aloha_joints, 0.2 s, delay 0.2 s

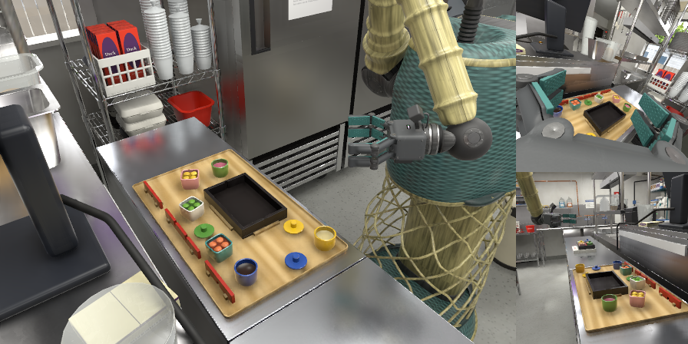R joints 152 -12 59 119 93 108 149, 555 79 295, 70 -71 -8, -71 -70 -3, 112. Torso joints 584. Base. Camera 1124 587 739, -45 -68 -57, -82 57 -4
[2.649, -0.215, 1.025, 2.077, 1.626, 1.889, 2.598, 1.00, 0.584, 0.000, 0.000, 0.000]

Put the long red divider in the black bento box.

[2.609, -0.167, 0.921, 2.019, 1.668, 1.797, 2.607, 0.32, 0.584, 0.000, 0.000, 0.000]
